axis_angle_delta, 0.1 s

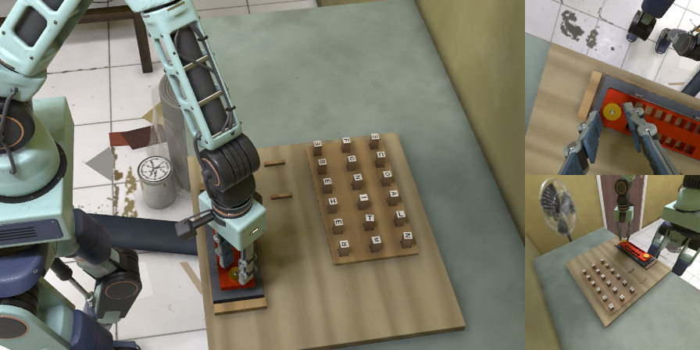R 370 -166 94, 0 0 -100, -59 81 0, 35. Base. Camera 324 -823 1162, 9 62 -78, 99 -15 0

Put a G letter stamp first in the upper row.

position: 1.3 1.1 1.1; rotation: 0.00 0.00 1.00 2.5; gripper: 2.6
base: 0.0 0.0 0.0
